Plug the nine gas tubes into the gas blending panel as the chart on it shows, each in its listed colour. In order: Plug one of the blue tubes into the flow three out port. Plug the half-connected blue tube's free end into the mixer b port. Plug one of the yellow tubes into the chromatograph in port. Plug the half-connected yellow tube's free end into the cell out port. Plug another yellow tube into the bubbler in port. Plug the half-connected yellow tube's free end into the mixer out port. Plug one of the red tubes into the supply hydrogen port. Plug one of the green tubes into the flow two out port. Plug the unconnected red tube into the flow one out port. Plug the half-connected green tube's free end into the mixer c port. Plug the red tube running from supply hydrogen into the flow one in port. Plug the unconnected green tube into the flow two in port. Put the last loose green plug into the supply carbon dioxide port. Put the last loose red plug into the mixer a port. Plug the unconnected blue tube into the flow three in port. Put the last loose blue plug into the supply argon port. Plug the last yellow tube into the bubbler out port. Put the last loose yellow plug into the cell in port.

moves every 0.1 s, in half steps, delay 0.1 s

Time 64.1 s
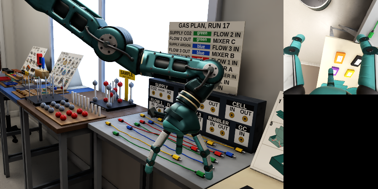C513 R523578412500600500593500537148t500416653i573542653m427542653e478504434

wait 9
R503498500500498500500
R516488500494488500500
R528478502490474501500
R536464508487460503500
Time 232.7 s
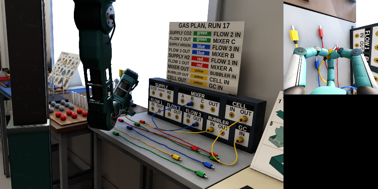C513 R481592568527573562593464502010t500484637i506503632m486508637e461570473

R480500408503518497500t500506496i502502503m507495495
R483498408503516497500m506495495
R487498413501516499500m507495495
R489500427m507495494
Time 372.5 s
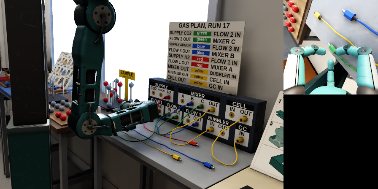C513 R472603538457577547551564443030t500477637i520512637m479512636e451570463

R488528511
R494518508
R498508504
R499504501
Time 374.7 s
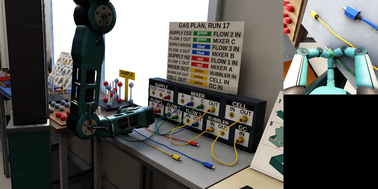C513 R470607540458577548551564443012t500491633i514508636m486508636e451570462

R499494499
R499486499
R500476500
R500474500
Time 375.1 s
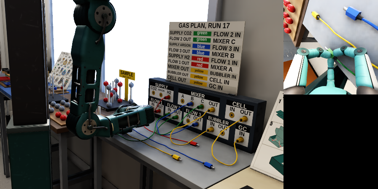C513 R470604539457577548551564443011t500491633i514508636m486508636e451570462

R500482500
hold
hold
hold
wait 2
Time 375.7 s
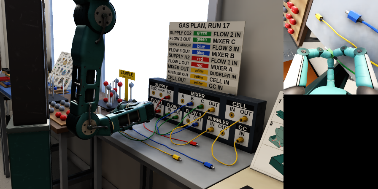C513 R470602539457577548551564443011t500491633i514508636m486508636e451570462

R501500501
hold
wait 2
R498482515506494492500
R494462532512490487500
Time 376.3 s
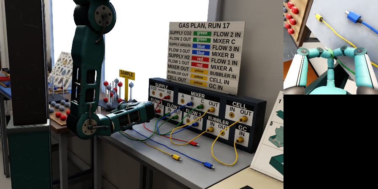C513 R470602540457577548551564443011t500491633i514508636m486508636e452570462

R481456554519498494500t500500501
R470460572521512506500
R470464580523526514500i490495493
R478466581523538520500i490496493m509495493
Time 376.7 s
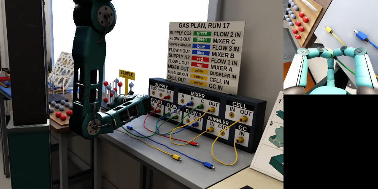C513 R466593553461571559552570451011t500491633i514508637m486508636e453570461

R495468579520546522500i490496493
R511466581518548524500i490496493
R525466579517550522500i490496493
R535466576514552522500i490496493
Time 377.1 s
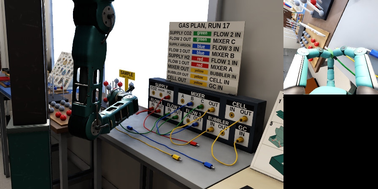C513 R466585572473556579523583449011t500491633i514508637m486508636e455570459

R544466571513552523500i490496493
R550468565510552523500i490496493
R547474550506544519500i490496493
R540478534503536516500i490496493
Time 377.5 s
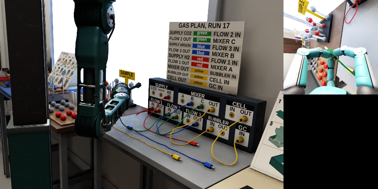C513 R476578587496546589490588453011t500491633i514508637m486508636e459570465

R537482526505530514500i490496493
R538482528502532514500i490496493m510495494
R549482534500540521500i490496493m510496494
R560480540500550527500i490496493m510496494
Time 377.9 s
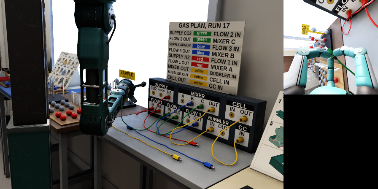C513 R485574593512545589469587461011t500491633i514508637m486508637e460570472

R566482541497554530500i490496492m510496493
R567490540494552529500i490496492m510496493
R567506542488546526500i489496492m510496493
R563518543485540519500i489496493m510496494
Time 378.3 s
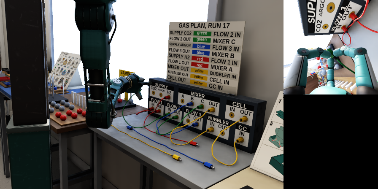C513 R500571602534552578439575476011t500491633i514508637m486508636e462568491

R547524538485526510500i489496493m510496494
R531522529488512505500i489496492m510496493
R515514514i489496492m510496493
R504504502497500500500i489496492m510496493
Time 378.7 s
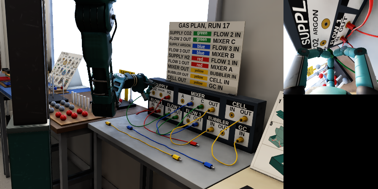C513 R509577609541562567430568480011t500491633i514508637m486508637e464563502

Ri489496492m510496493
Ri489496492m510496493
Ri489496492m510496493
R503500503i489496492m510496493
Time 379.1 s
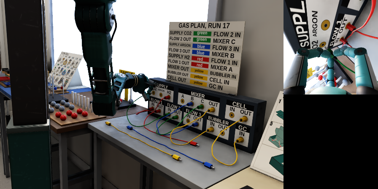C513 R509577609541563566430568479011t500491633i514508637m486508636e464563502

R507500507501498499500i489496492m510496493
R508500509503498497500i489496492m510496493
R509500508i489496492m510496493
R508498506i489496492m510496493
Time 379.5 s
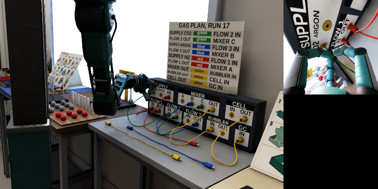C513 R511577610541561567431569479011t500491633i514508637m486508636e465563503

R508498506i489496492m510496493
R507500505503502497500i489496492m510496493
R507496502508506491500t500499501i489496493m510496494
R506494500511510485500i489497493m510496494
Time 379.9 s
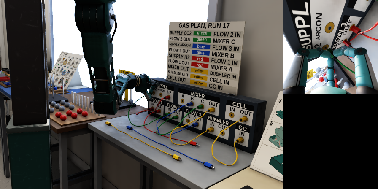C513 R512577611543560568432571481011t500491633i514508637m486508636e465563504

R506492500512510484500t500501499i491495494
R505492503512508487500m509495494
R508494503t500501499
R508496503503502497500
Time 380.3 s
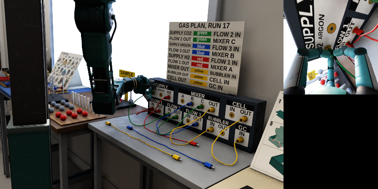C513 R512576611552550569438578491011t500491633i514508637m486508636e464563504

R510496505
R508498506
hold
hold
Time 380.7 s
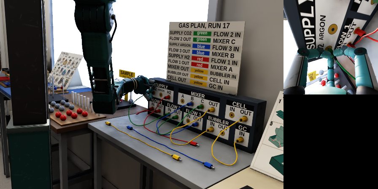C513 R513575612553549569439578491011t500491633i514508637m486508636e464562505

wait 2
R504498502t500498500i492495494m507496495
Rt500493502i498499497m502499498
R503498500t500488503i503502499m497502499
R503498500498500494500t500489503i505503500m495503500
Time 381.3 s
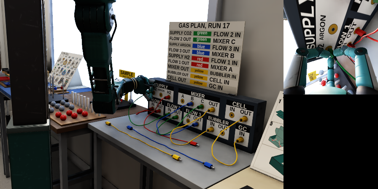C513 R513575612553549569439578491017t500485634i515509636m485509635e464562505

R500502500492494470500i505503501m495503501
R497504500482488444500t500497501i503502501
R494506500474486432500
R496506501473488430500
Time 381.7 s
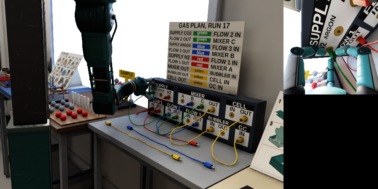C513 R514575612563537568470593477028t500478636i519511637m481511636e464563503

R497506500472492429500
R497506500470494430500
R496504501466498431500
R497502500468502437500t500504500i498499500m502499500
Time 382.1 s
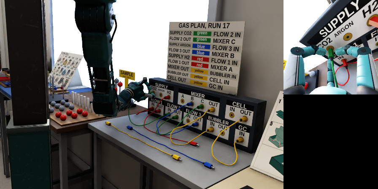C513 R513576612575517564519587455028t500478636i519511637m480511636e465563504

R497500500481502461500t500506500i496497500m504498500
hold
R500500500499500499500t500504500i496497500m504498500
Rt500503500i496497500m504498500
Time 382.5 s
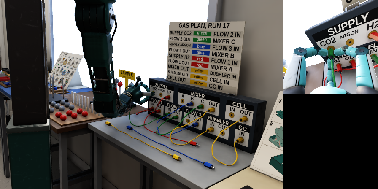C513 R513576612578509562534578447019t500484636i516509637m484509636e465562505

Rt500503500i496497500m504498500
Rt500504500i495497500m504498500
Rt500504500i500500499m501500500
Rt500502498i495497497m505497497
Rt500510493i485492489m515492489
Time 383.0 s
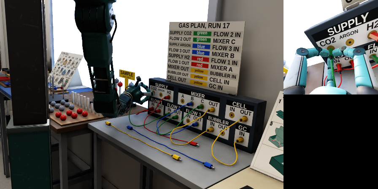C513 R513576612578509562533578447012t500487637i513507637m486508637e465562505

Rt500516487i477487480m522487480
Rt500518485i476486476m524486477
hold
R501502501
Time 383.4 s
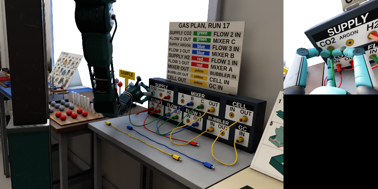C513 R513576612578509562533578447010t500488636i512507637m488507636e465562505

R503502503
R507502505
R509502508
R512502511500500500500
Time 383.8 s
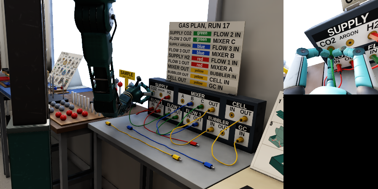C513 R513576612578508562534578447010t500488636i512507636m488507636e465562506

R515502514
R518502514500500500500
R520502517
hold
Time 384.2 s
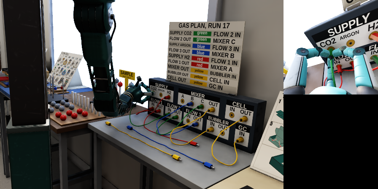C513 R514576612578508562534578447010t500488636i512507636m488507636e466561508

R513502512500500500500t500517486i476486478m523487479
R509502508t500511491i482490485m517490486
R505502506t500499498i496498495m503498496
R503502503t500490500i507504500m493504500
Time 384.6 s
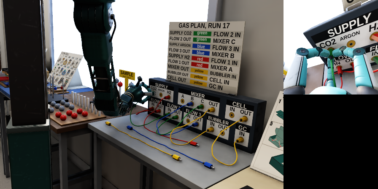C513 R514576613578507562534578448010t500488636i512507636m488507636e466561508

R501502501t500488501i509505501m491505501
R499500499t500488503i510506502m490506503
Rt500496501i505503501m495503501
Ri501501500m499501500
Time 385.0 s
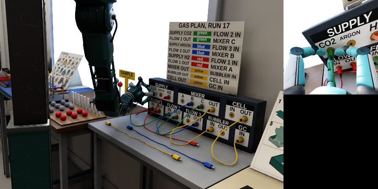C513 R515576613578508562534578447031t500475637i521512637m480512636e466561507

hold
Rt500501500
hold
hold
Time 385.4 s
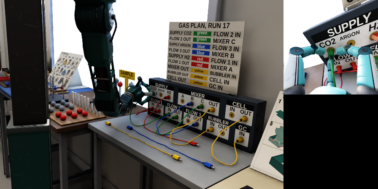C513 R514576613578508562534578447031t500476637i521512636m479512636e466561507

hold
R482496486503496500500t500498500i502501500m498501500
R468494473507494499500
R464490468509494498500
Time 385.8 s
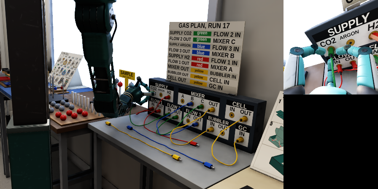C513 R511576610577506564535579450034t500475637i522513636m478513636e464563503

R465482470510494499500
R468474473510494499500
R468470473510494499500
R465456470511490501500
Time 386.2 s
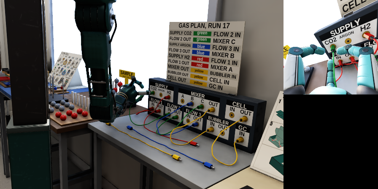C513 R503570604574501568538582457035t500475637i523513637m478513636e462567494

R464442460511488506500
R480436438504488510500
R502442418493488514500
R531458406485490516500
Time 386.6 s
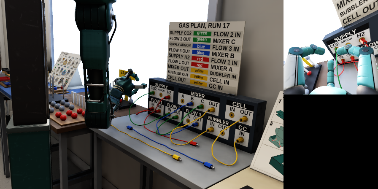C513 R499558592567506574535586462035t500475637i523513637m478513636e461570476

R553474403479494513500
R562486405477500513500
R564492409475502511500
R563494412475502511500
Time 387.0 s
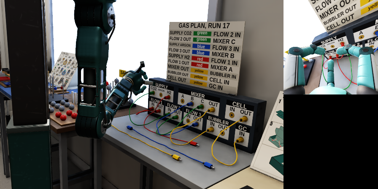C513 R511555571564525573527581448035t500475637i523513637m478513636e456570459

R569498412475504508500
R572498412477506507500
R570500414477506507500
R570502416478504506500
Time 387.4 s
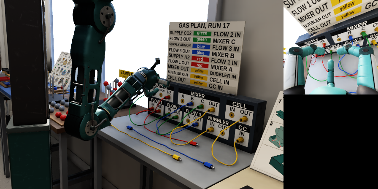C513 R526555551563541566521572434035t500475637i523513637m478513636e450569459

R570504416477504504500
R567514416476502506500
R564530419475498508500
R560548426474492513500
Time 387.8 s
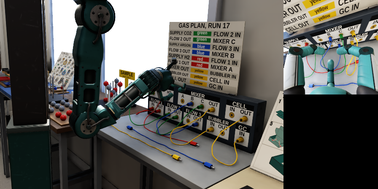C513 R540558533561554558518561423035t500475637i523513637m478513636e454570466

R554564431473486518500
R549574435474478525500
R545578439477470531500
R542578442482466537500
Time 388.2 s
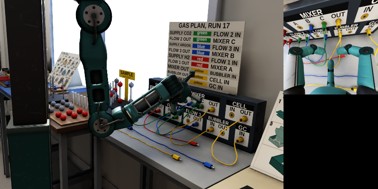C513 R550574519541573555522551417035t500475637i523513637m477513636e471570469

R540576446487466543500
R532572458496474546500
R524568473500484548500
R513558491500490543500
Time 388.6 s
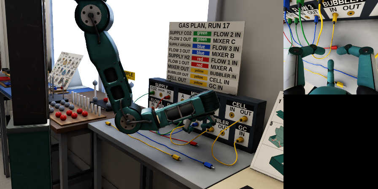C513 R556590509503582558521556420035t500475637i523513637m478513636e493564466

R504542504501494531500
R498522507499498517500
R498508504
hold
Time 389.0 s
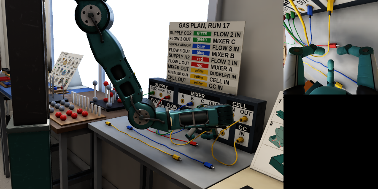C513 R556595510489581558515559420035t500475637i523513637m478513636e499561466

hold
R500514516500494500500
R501532531500488500500
R501542537500486500500
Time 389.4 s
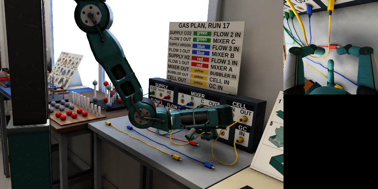C513 R556599513486581557518559421035t500475637i523513637m478513636e501560468

R499546533500488500500
R497538521500492500500
R496526511
R497514505
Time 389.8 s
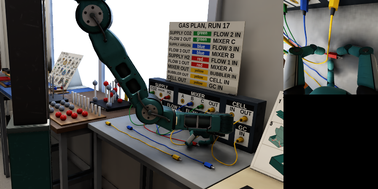C513 R556607518482581556523559423035t500475637i523513637m478513636e505558470

hold
hold
hold
Rt500506499i496498500m504498500
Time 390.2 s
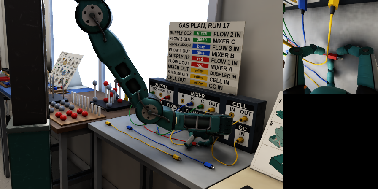C513 R556607519483581556523559422035t500475637i522513636m478513636e505558470

hold
Rt500505500i496498500
R500502500500500500500t500503500i496498500m504498500
Ri496498500m504498500
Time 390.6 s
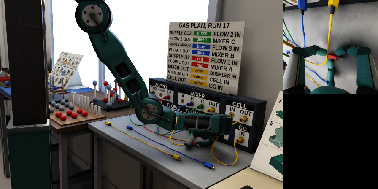C513 R556607519483581556523559422025t500481636i519511636m481511636e505558470

Rt500503500i496498500m504498500
Rt500503500i501500500m499501500
Rt500504500
Rt500504500
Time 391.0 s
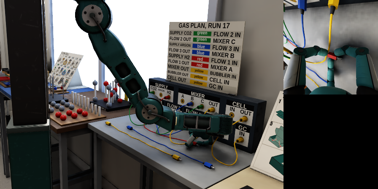C513 R556607519483581556523559422022t500483637i517510636m482510636e505558470

Rt500504500
Rt500505499
Rt500500499i499500500m501500500
Rt500502498i496498498m504498498
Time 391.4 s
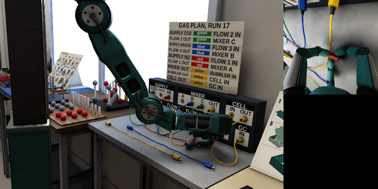C513 R556607519483581556523559422020t500487636i518510636m482511636e505558470

Rt500503497i493496496m507496496
Rt500506496i491495495m509495495
hold
hold
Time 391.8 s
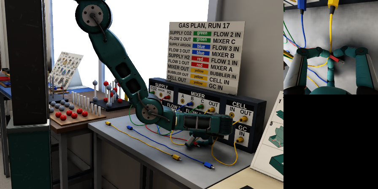C513 R556607519483581556523559422014t500489634i514508635m484509635e505558470

Rt500502500i496498498m505497498
Rt500500501i498499500m503498499
hold
hold
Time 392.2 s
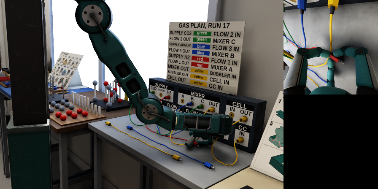C513 R556607519483581556523559422014t500489635i514508635m485509636e505558470

Rt500502499
hold
Rt500501500m502499499
hold
R499500499511500504500
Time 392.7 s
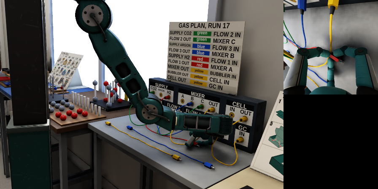C513 R556607519483581556523559422014t500489636i514508636m485509636e505558470

R500498497525500507500
R503496495522500507500
R503498492511500504500
R504500489i499499499
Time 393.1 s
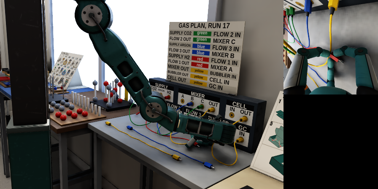C513 R556607518480572566521569431014t500489636i514508636m485509636e509555468

R505500488i499499500m501499500
R504500486
R504500486t500500499
Rt500500499
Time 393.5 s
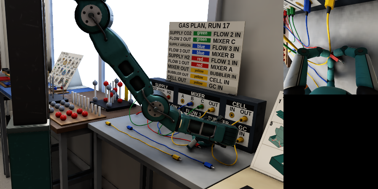C513 R557607515480572566521569431014t500489636i515508636m485509636e510554467

Rt500501500i499500500
Rt500501500
R500500500i499499499
hold
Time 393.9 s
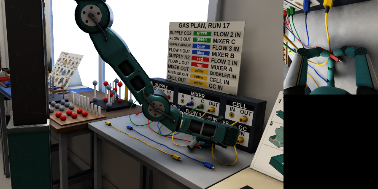C513 R557607515480572566521569431014t500489636i515509636m485509636e510554467

hold
R500502500492500497500i499500500
R500504500485500495500
R499502501486502496500t500498500i501500500m499500500
